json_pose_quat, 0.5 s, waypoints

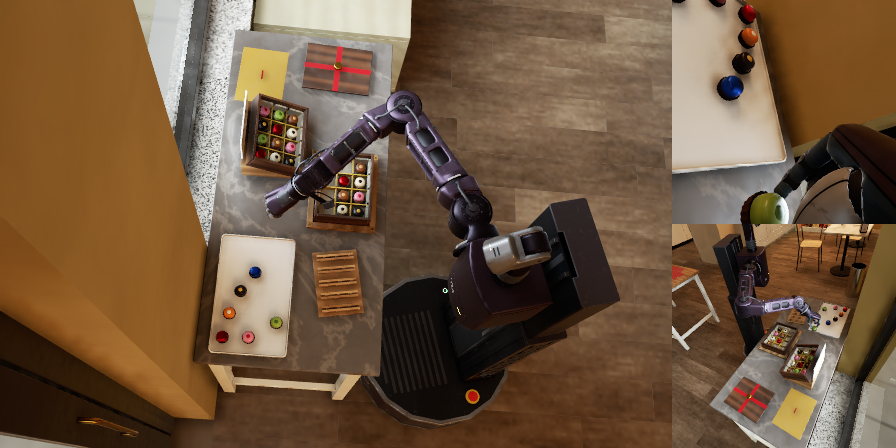R 495 -337 917, 11 -23 -97, 91 42 0, 13, tips 13 21 105, 13 56 106, 6 37 57, -9 34 51, -18 33 46. Base. Camera 610 319 2683, -14 -32 -94, -98 20 8
{"arm": {"position": [0.495, -0.337, 0.917], "rotation": [0.106, 0.534, 0.836, -0.067], "gripper": 0.013, "thumb": [0.013, 0.021, 0.105], "index": [0.013, 0.056, 0.106], "middle": [0.006, 0.037, 0.057], "ring": [-0.009, 0.034, 0.051], "little": [-0.018, 0.033, 0.046]}, "base": [0.000, 0.000, 0.000]}

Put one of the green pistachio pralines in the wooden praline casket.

{"arm": {"position": [0.323, -0.434, 0.917], "rotation": [0.102, 0.534, 0.837, -0.068], "gripper": 0.000, "thumb": [0.013, 0.026, 0.104], "index": [0.013, 0.051, 0.104], "ring": [-0.009, 0.035, 0.051]}}
